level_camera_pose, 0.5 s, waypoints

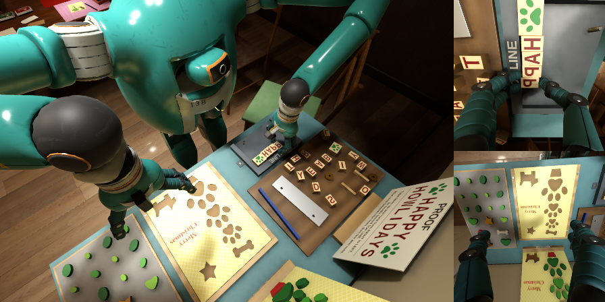R -145 399 126, 0 100 0, 78 0 63, 126, tips 0 -75 146, 12 74 147, -12 74 147. L 162 626 416, 0 100 0, -59 0 80, 28, tips 0 24 146, 12 -21 147, -12 -21 147. Base. Camera 664, -2 85 53, 100 3 0
R464600281500600500578500563126t500500500i500500500m500500500 L540657354500600500441500580028t500500500i500500500m500500500 B500500500

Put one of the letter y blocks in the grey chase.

R464600282 L541652354500600500440500580040t500506500i500493500m500493500
